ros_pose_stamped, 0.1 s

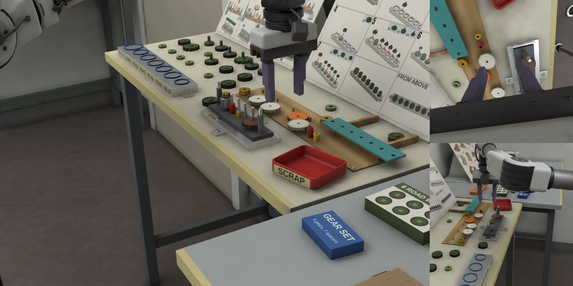R 757 -18 95, 0 0 -100, -96 -28 0, 50. Camera 478 -1053 508, 13 89 -43, 98 -17 -6
pose: {position: {x: 0.7572, y: -0.0176, z: 0.0953}, orientation: {x: 0.800, y: -0.600, z: 0.002, w: 0.001}}
gripper: {position: 0.0499}

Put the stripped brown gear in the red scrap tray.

pose: {position: {x: 0.7175, y: -0.0046, z: 0.0943}, orientation: {x: 0.800, y: -0.600, z: 0.000, w: 0.003}}
